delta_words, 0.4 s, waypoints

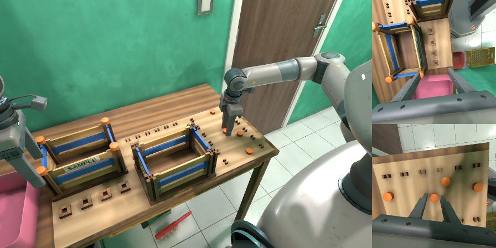R 191 683 703, 1 100 0, 21 0 -98, 43. L -388 475 337, 0 100 0, 46 0 -89, 90. Camera 713, 1 68 73, 100 -1 0

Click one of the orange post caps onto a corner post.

R down 5 tipaway 0 L right 0
